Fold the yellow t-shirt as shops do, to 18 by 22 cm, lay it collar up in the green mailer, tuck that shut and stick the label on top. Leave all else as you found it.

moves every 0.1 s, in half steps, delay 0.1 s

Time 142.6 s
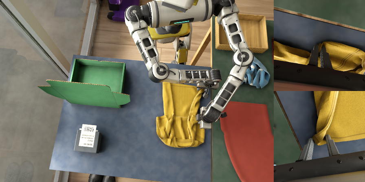C573 R596805346500600500400500509034e526737345 L590805298500600499490499401007e623727358

hold
R502508499
R502508499500500500496
hold
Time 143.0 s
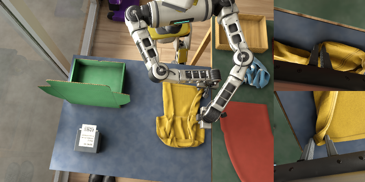C573 R596805346500600500400500509026e526737345 L590805298500600499490500401007e623727358

hold
hold
R500508500501500497496
hold
hold
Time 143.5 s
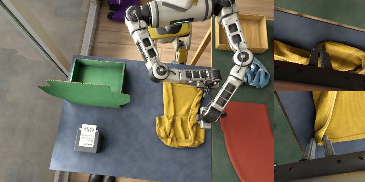C573 R596805346500600500400500509022e526737345 L590805298500600499490500401007e623727358

R502508499500500500500
R501508497500500500495
hold
hold
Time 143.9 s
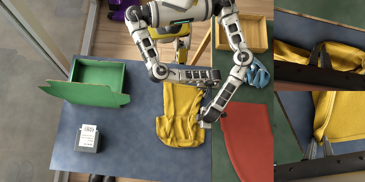C573 R596805346500600500400500509018e526737345 L590805298500600499490500401007e623727358

hold
R500508500500500500496
hold
hold
hold
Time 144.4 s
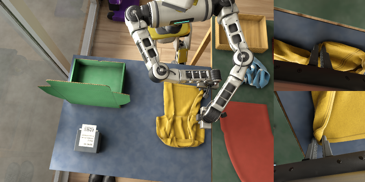C573 R596805346499600500400499509014e526737345 L590805298500600499490500401007e623727358

R500508500499500498496
hold
hold
hold
R500508500502502499497
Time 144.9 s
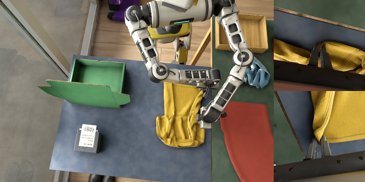C573 R596805346500600500400500509011e526737345 L590805298500600499490500401007e623727358

hold
hold
R500508500500500500500
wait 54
R499500498500498500500 L502498499
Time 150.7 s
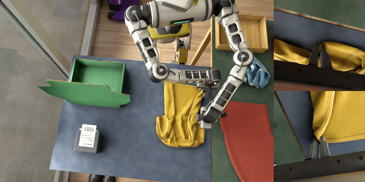C573 R596805346500600500400500509007e526737345 L590805298500600499490500401007e623727358

R499490498 L503486501
R497476499499496498500 L503468501498498501500
R496462499497494499495 L501452502
R493452498496492501500 L500442500498500501495
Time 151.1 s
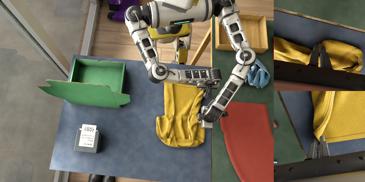C573 R596802346500600500400500507005e525736344 L590800298500600499491499400006e624724358

R491448499498492501500 L502436499496500501500
R487448498498492501500 L503434501
R484448497498492501500 L501434504496498499500
R484450497496488501500 L499434503494500500500
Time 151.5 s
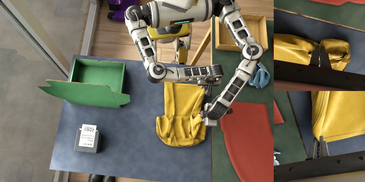C573 R594791345500600497400500501004e522730342 L590787298500600496491496400004e628716359

R482450498494484502500e485460493 L501432502492500501500
R478452497492482503500e482464491 L501430504490500501500
R471454497492480503500 L499430504488500502500
R467456497493480505500 L499430504488500502500
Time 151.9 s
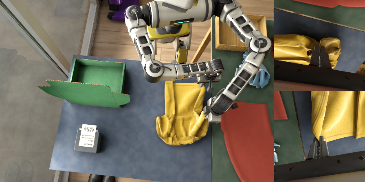C573 R589780344499600493401499489004e519723341 L590772299499599489491489401004e632708362

R465456495491480505500 L501430504488500502500
R463454496491480505500 L502430506487500500500
R458454496492480503500 L500432506487500500500
R456456494492480503500 L498434507487500500500e510460522
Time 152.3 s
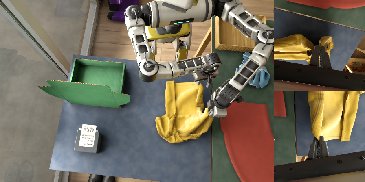C573 R582770344498599486403495475004e513717339 L591757300498598480491480402004e637699366

R456456494493480505500e461466499 L499436504488500502500
R458456496491480505500e462464501 L500438506488500502500
R459456493491480505500 L500442506488500502500
R457456492490480508500 L500444506487500500500
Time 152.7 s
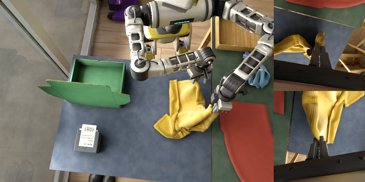C573 R572761343498598480408491461004e504710339 L590744301497596471492471405004e639692371

R457456492489480510500 L498446507487500500500
R456456490487482511500 L496448508487500500500
R456454490487482511500 L496450508486500503500
R454454489487482511500e459450516 L492452507486500503500
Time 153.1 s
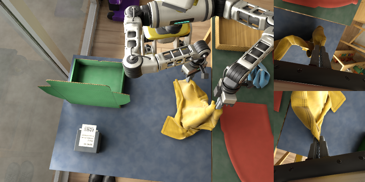C573 R563751341495596471415481450004e497704340 L590732303497593462492462408004e641687375

R451456487487482511500e457444522 L493452509487500500500
R450456486489482510500e454458520 L491454510487500500500
R450456486489480510500e453462523 L491454510487500500500
R450456486487480511500e450458528 L490456508488500502500
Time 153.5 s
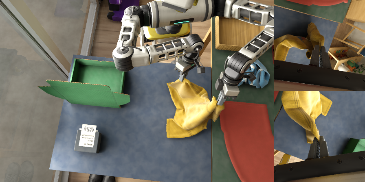C573 R553742338493592462425470441004e487695343 L588722305496588454492453412004e642683379

R450454486487482511500e450466528 L489454510486500503500
R450454484487482511500e449480524 L489456510485500501500
R450456484487482511500e447484525 L489458510485500501500
R448456484486482509500e444478534 L486458509488500502500
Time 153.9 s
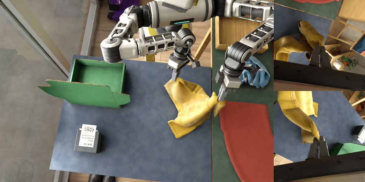C573 R542732335492587452436459435004e477688349 L586713307495583445492445417004e643679383

R448456484486482509500e444478539 L487458511488500502500
R448458484487482511500e444490534 L487456511487500500500
R450458486489482510500 L489456510485500501500
R450458486488482513500 L487458511487500500500
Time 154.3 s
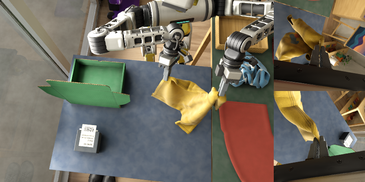C573 R531723332494582443449448431004e464685356 L583704309494578438493437422004e643675386

R449458486488482513500 L487456511488500502500
R449458486488482515500 L487456511488500502500
R449458486489484517500 L487458511490500501500
R449458486490484519500 L485458512489500500500
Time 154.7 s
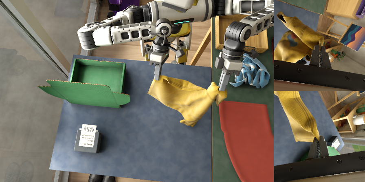C573 R520714329494576436464438430004e454687362 L580694312493572431494431428004e642672389

R449458486489484517500 L483456512489500500500e486478515
R449460486489484517500 L481458513490500501500
R449462486489484517500 L481460513490500501500
R453464487489486517500 L483464512490500501500
